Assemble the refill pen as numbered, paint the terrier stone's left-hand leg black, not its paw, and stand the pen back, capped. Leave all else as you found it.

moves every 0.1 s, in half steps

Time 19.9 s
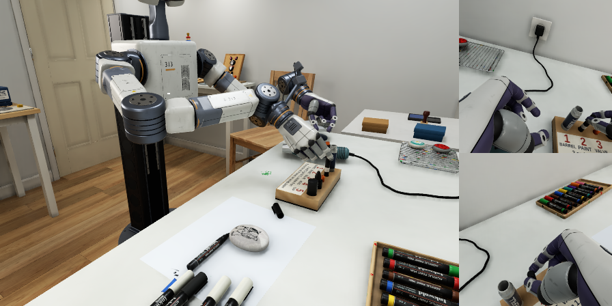C520 R563566422570571508511500401000t515536624i516558625m506544566r491541558l479540553e451538410 L571557458484564425402500521011t515472624i515435625m506456574r490459566l479461560e536571569

Rm500501498r499501499
R500498500
R500494500
R500482500m500500499r500501499l500501500e501484496
R500468500
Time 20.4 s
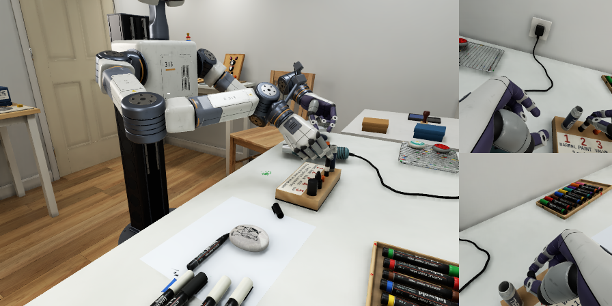C520 R563565422570571508511500401000t515536624i516558625m506545563r490542556l478541551e451537410 L571557458484564425402500521011t515472624i515435625m506456574r490459566l479461560e536571569

R500446500
R500426500
R500406500e506454494
R500396500e511446497
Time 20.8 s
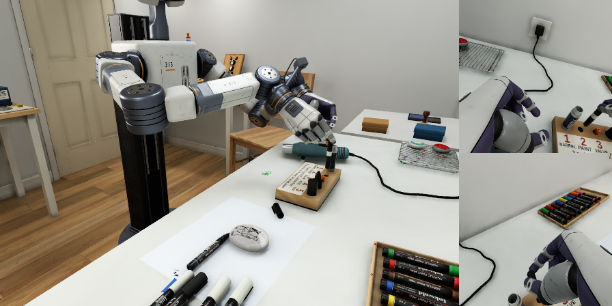C520 R563552422570571508511500401000t515536624i516558625m507545563r490543556l478542551e452531409 L571557458484564425402500521011t515472624i515435625m506456574r490459566l479461560e537571569

R504400507e517450503
R513414518e524456510
R522444534
R528474543
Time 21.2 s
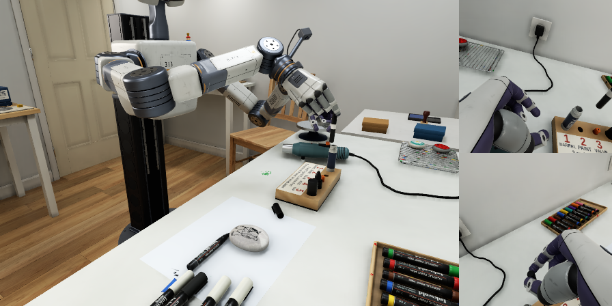C520 R564537424570571508511500401000t515536624i516558625m507545563r490543556l478542551e457523411 L570557458484564425402500521011t515472624i515435625m506456574r490459566l479461560e536571569

R527498538
R518510524
R507512510
hold
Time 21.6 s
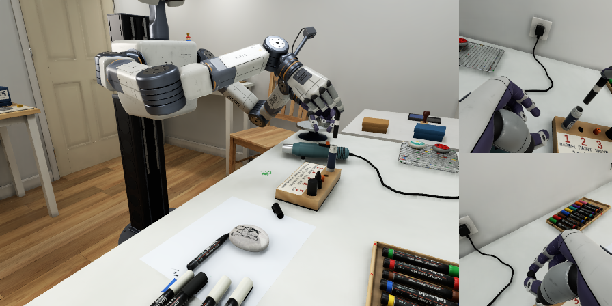C520 R569536431570571507511500401000t515536624i516558625m507545563r490543556l478542551e461523414 L571557458484564425402500521011t515472624i515435625m506456574r490459566l479461560e536571569

R500504500
hold
hold
R500512503
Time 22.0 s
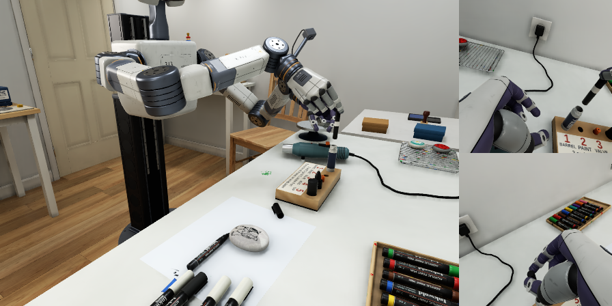C520 R569537431570571508511500401000t515536624i516558625m507545563r490543556l478542551e461523414 L571557458484564425402500521011t515472624i515435625m506456574r490459566l479461560e536571569

R501522504
R501526504
R501518501
R500512500
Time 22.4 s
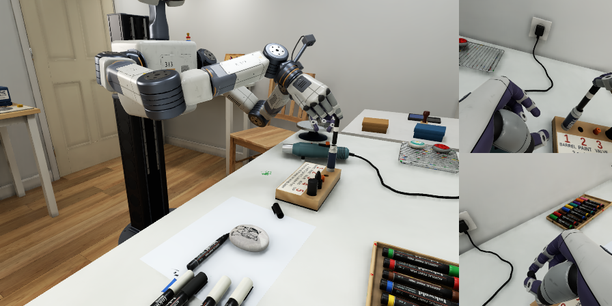C520 R569541431570571508511500401000t515536624i516558625m507545563r490543556l478542551e461525414 L571557458484564425402500521011t515472624i515435625m506456574r490459566l479461560e536571569

R499510499
R499510499
R500510500
hold
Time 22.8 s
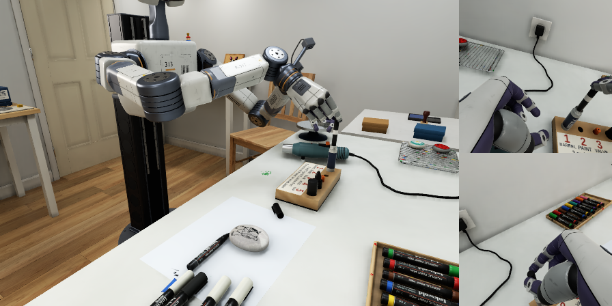C520 R569543431570571508511500401000t515536624i516558625m507545563r490543556l478542551e461527414 L571557458484564425402500521011t515472624i515435625m506456574r490459566l479461560e536571569

hold
hold
R500520500e499500499
R500538500
R500554500
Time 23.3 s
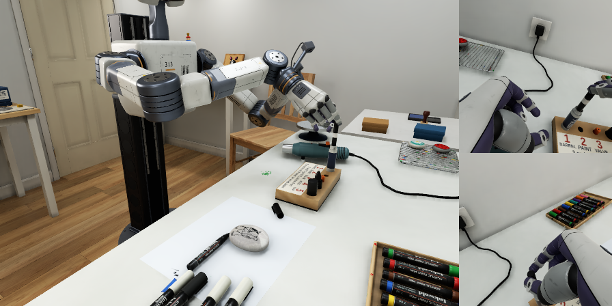C520 R569546431570571507511500401000t515536624i516558625m507545563r490543556l478542551e461527414 L570557458484564425402500521011t515472624i515435625m506456574r490459566l479461560e536571569

R500554500
R500554500
R499546499
R500536500
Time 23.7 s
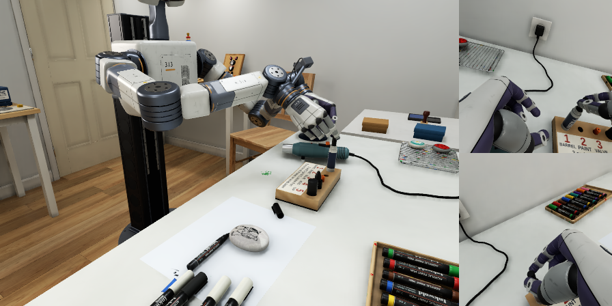C520 R569555431570571508511500401000t515536624i516558625m507545563r490543556l478542551e460533414 L571557458484564425402500521011t515472624i515435625m506456574r490459566l479461560e537571569

R500524500t502509497i502490497
Rt501503499i501497499
R500504500t500499500i500501500
Rt500497500i499503500
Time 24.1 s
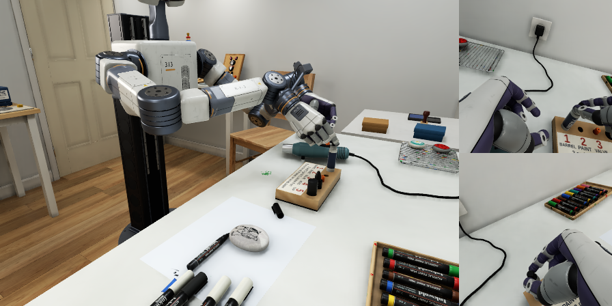C520 R569559431570571508511500401001t516535624i517559625m507545563r490543556l478542551e459534415 L571557458484564425402500521011t515472624i515435625m506456574r490459566l479461560e537571569

Rt500495500i499505500
Rt500492500i499508500m500499505r500500503l501498503
Ri499505500m500499504r500499504l500499503
Rt500496500m500499508r500498507l500499504
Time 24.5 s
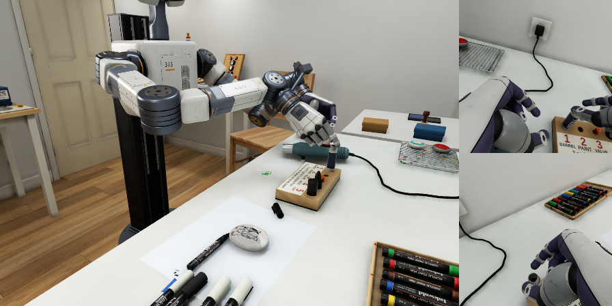C520 R569559431570571508511500401012t515528624i515566625m507544566r490542558l478541553e459534415 L571557458484564425402500521011t515472624i515435625m506456574r490459566l479461560e537571569

Rr500499504l500499502
Rm500501504r500500504l500500502
Rm500500502r500500502l501498503
Rm500500502r500500502
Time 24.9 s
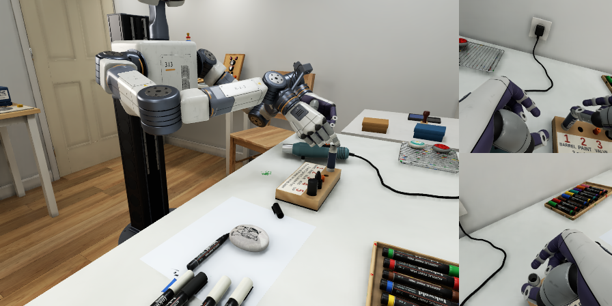C520 R569559431570571508511500401013t515527624i515567625m507543572r490541564l478539557e459534415 L570557458484564425402500521011t515472624i515435625m506456574r490459566l479461560e537571569

Rm500500502r500500502l501499503
Rm500500502r500500502
R490492499r500499501
R475476497e485482484
R468470490494486506500
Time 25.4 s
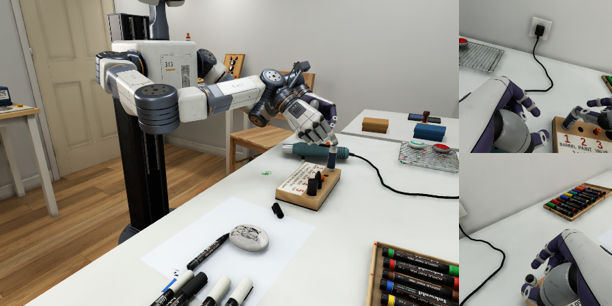C520 R566556431570571508511500401013t515527624i515567625m507543574r490540566l479539559e458533414 L571557458484564425402500521011t515472624i515435625m506456574r490459566l479461560e537571569

R475480480482458515500
R486498472470434524500
R493506470464422529500
R495508472464420529500e458456471
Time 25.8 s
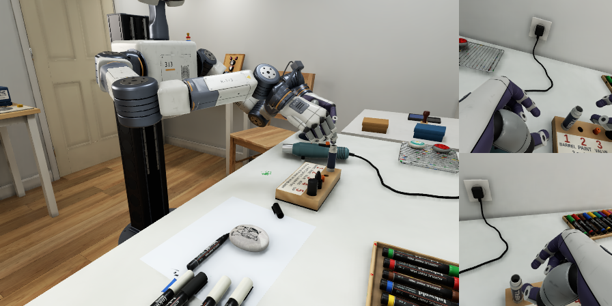C520 R563556427553583519550487414013t515527624i515567625m507543574r490540566l479539559e449528407 L570557458484564425402500521011t515472624i515435625m506456574r490459566l479461560e536571569

R496504473464420529500
R495504472463418528500
R495504472463418528500
R495506475463420528500
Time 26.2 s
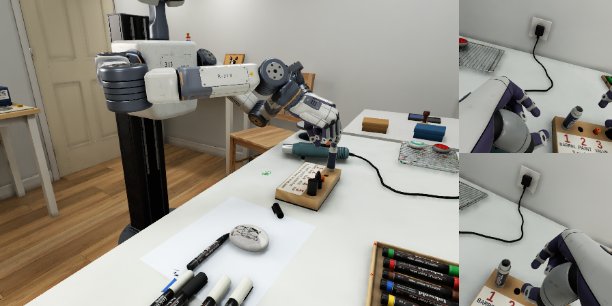C520 R561557421526595519588485454013t515527624i515567625m507543574r490540566l479539559e445520404 L570557458484564425402500521011t515472624i515435625m506456574r490459566l479461560e536571569

R495508477464422529500
R496514479464422529500
R496524479467428527500
R497536480474444520500
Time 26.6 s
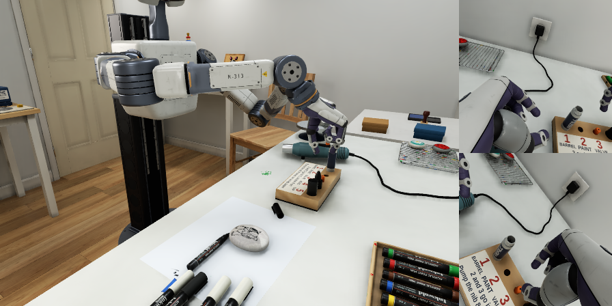C520 R560560417505600506600495497013t515527624i515567625m507543574r490540566l479539559e451517407 L570557458484564425402500521011t515472624i515435625m506456574r490459566l479461560e536571569

R497552483
R499550487494488503500
hold
hold
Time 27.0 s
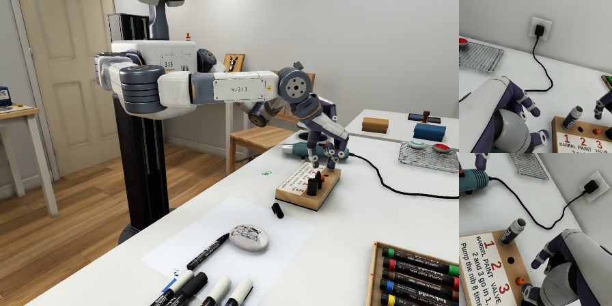C520 R559568414500600500599500511013t515527624i515567625m507543574r490540566l479539559e453521408 L570557458484564425402500521011t515472624i515435625m506456574r490459566l479461560e537571569

hold
hold
R501522499
R500542497e504512501
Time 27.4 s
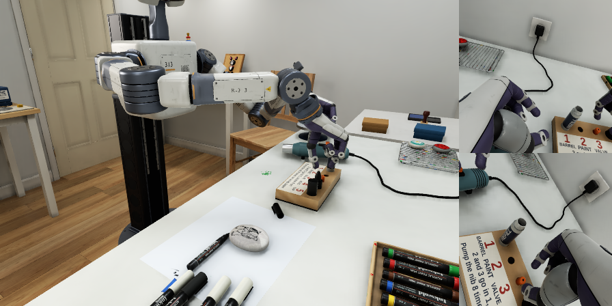C520 R559570415500600500599500511013t515527624i515567625m507543574r490540566l479539559e453522408 L570557458484564425402500521011t515472624i515435625m506456574r490459566l479461560e537571569

R499546499
R500530500t500504500i501495500
R500520500
R500516500i500495500
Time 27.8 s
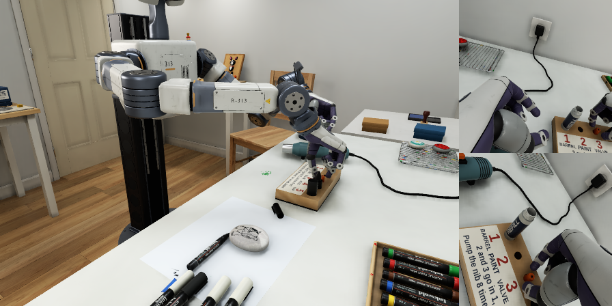C520 R559576414500600500599500511008t515530624i516562625m507543574r490540566l479539559e453524409 L570557458484564425402500521011t515472624i515435625m506456574r490459566l479461560e536571569

R501510499t500503500i500495500
Rt499503500i500495500
R500500500t500503500i501495500
Rt500503500i501495500
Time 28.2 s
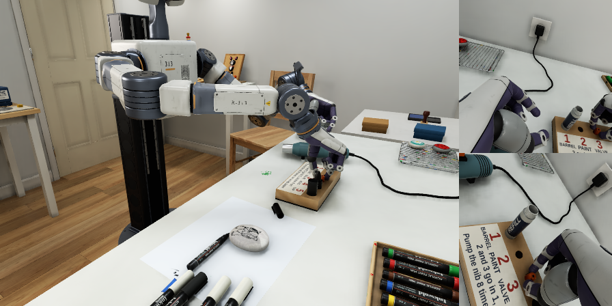C520 R559577414500600500599500511003t515532624i516558626m507543574r490540566l479539559e454525409 L571557458484564425402500521011t515472624i515435625m506456574r490459566l479461560e536571569

Rt500499500i500499500
Rt500505499i500494498m500500499r500500499
Rt501510497i502490496m500500497r500500497l500500498
Rt501514495i502486494l501500497
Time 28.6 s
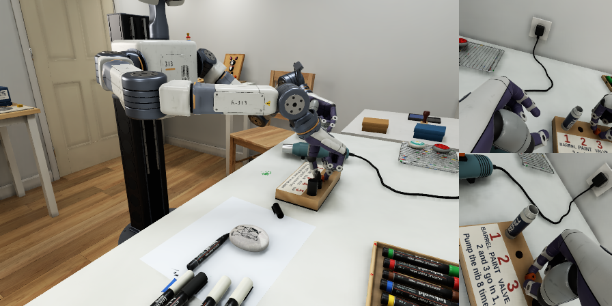C520 R559577414500600500599500511001t515533624i516556625m507543573r490540565l479539559e453525409 L571557458484564425402500521011t515472624i515435625m506456574r490459566l479461560e536571569

Ri502487495m500500497r500500497
Rt501514496i502487495m500500497r500500497l501501497
Rt502514496m500500497r500500497
R500498500m500500497r500500497l500500498
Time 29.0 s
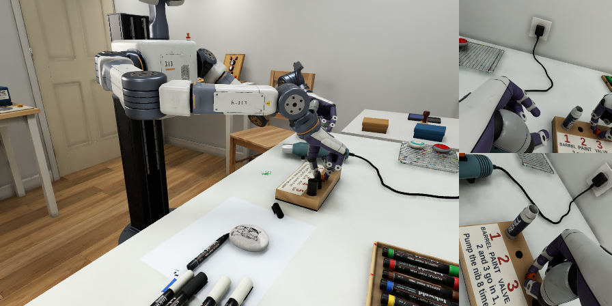C520 R559577414500600500599500511000t515534624i516555625m507543569r490540561l479540555e453525409 L571557458484564425402500521011t515472624i515435625m506456574r490459566l479461560e536571569

R500494500m500500497r500500497l500500498
R500482500
R500468500m500500497r500501498l500501498
R503444506
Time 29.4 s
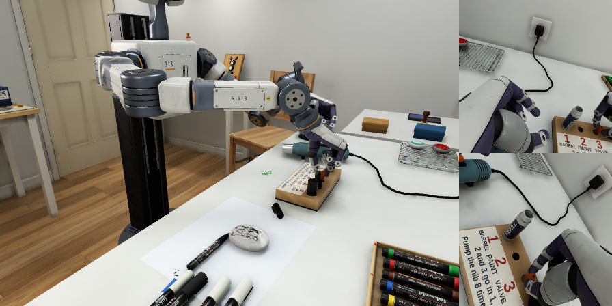C520 R559574414500600500599500511000t515534624i516555625m507544566r490540558l479540553e453523409 L571557458484564425402500521011t515472624i515435625m506456574r490459566l479461560e536571569

R508418514
R518402527m500501498r499501499l500501499
R527402538e531446520 Le501500499
R534426551
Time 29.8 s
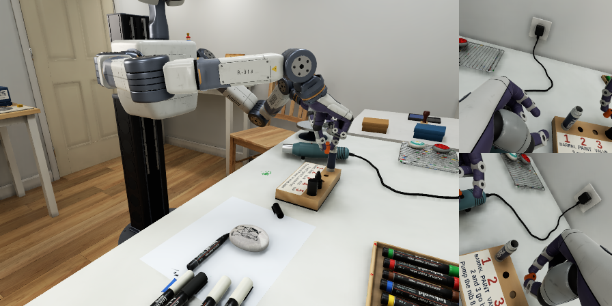C520 R563556420500600500599500511001t515534624i516555625m507545563r490541557l478541552e456516410 L570557458484564425402500521011t515472624i515435625m506456574r490459566l479461560e536571569

R541458561r500501499l500501499
R541490561
R535506550
R524514533
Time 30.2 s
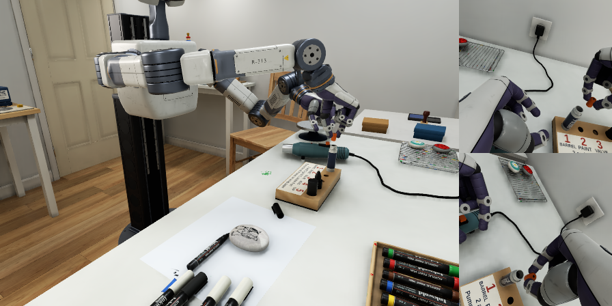C520 R570553430500600500599500511001t515534624i516555625m507545563r490542556l478542551e464513416 L571557458484564425402500521011t515472624i515435625m506456574r490459566l479461560e537571569

R511518517
R503516506
hold
hold
